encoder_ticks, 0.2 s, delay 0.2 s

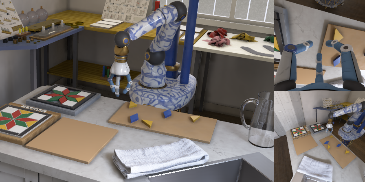R joints -53 33 -77 112 36 64 -112, 457 -46 84, 1 0 -100, 29 96 0, 42, tips 0 -29 147, 25 14 147, -25 14 147. Torso joints 523. Base. Camera 2135 602 789, -88 -29 -36, -34 94 7
1450,2424,1176,3320,2458,2779,774,42,0,-29,147,25,14,147,-25,14,147,523,0,0,2048

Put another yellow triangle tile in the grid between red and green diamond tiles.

1316,2392,1179,3391,2442,2720,705,41,0,-28,147,25,14,147,-25,14,147,523,0,0,2048
